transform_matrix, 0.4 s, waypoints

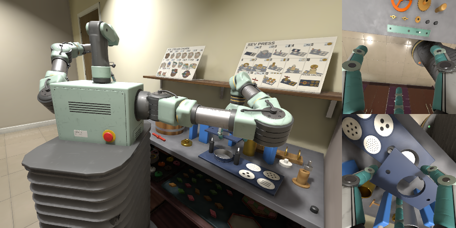R 159 -538 927, 0 1 -100, 51 86 1, 102, tips 0 -59 147, 51 31 147, -50 30 147. L 559 291 1095, 0 0 -100, 0 -100 0, 142, tips 0 82 147, 71 -41 147, -71 -41 147. Base. Camera -539 -323 1213, 95 10 -28, 11 -99 4
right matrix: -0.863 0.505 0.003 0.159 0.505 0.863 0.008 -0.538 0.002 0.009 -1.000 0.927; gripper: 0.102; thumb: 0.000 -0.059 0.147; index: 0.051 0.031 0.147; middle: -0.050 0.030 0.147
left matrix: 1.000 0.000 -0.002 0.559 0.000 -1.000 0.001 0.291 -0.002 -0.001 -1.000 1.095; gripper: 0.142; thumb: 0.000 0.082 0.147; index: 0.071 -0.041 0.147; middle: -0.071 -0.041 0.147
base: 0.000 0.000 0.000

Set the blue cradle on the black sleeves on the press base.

right matrix: -0.863 0.505 0.006 0.135 0.505 0.863 0.013 -0.537 0.001 0.014 -1.000 0.917; gripper: 0.087; thumb: 0.002 -0.052 0.148; index: 0.018 0.023 0.143; middle: -0.020 0.022 0.143
left matrix: 1.000 0.000 -0.001 0.559 0.000 -1.000 0.001 0.291 -0.001 -0.001 -1.000 1.095
